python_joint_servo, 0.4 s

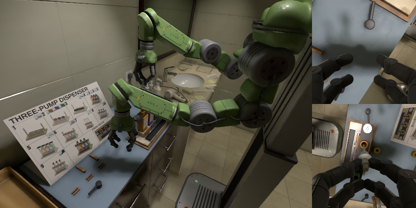R joints -41 46 58 13 112 158 137, 513 174 346, 0 1 -100, 97 26 1, 6, tips 18 -9 146, 18 13 146, -18 5 145, -18 -5 145. L joints 25 -9 70 49 54 -141 55, 480 386 133, 0 0 -100, -90 -44 -1, 33, tips 19 24 146, 18 -24 147, -18 -25 146, -18 24 146. Torso joints 766. Base. Camera 150 773 650, 37 -77 -52, -87 -48 8
right.servo_j([-0.708, 0.810, 1.008, 0.222, 1.952, 2.750, 2.400])
right.gripper.move(0.006)
right.move_thumb(0.018, -0.009, 0.146)
right.move_index(0.018, 0.013, 0.146)
right.move_middle(-0.018, 0.005, 0.145)
right.move_ring(-0.018, -0.005, 0.145)
left.servo_j([0.439, -0.156, 1.223, 0.848, 0.950, -2.455, 0.964])
left.gripper.move(0.033)
left.move_thumb(0.019, 0.024, 0.146)
left.move_index(0.018, -0.024, 0.147)
left.move_middle(-0.018, -0.025, 0.146)
left.move_ring(-0.018, 0.024, 0.146)
torso.move(0.766)
base.move(0.000, 0.000, 0.000)

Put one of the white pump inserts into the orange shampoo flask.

right.servo_j([-0.713, 0.757, 1.002, 0.279, 1.960, 2.733, 2.416])
right.gripper.move(0.000)
right.move_thumb(0.018, 0.008, 0.138)
right.move_index(0.018, -0.012, 0.134)
right.move_middle(-0.018, -0.015, 0.134)
right.move_ring(-0.018, 0.015, 0.134)
left.move_thumb(0.019, 0.025, 0.147)
left.move_index(0.018, -0.025, 0.147)
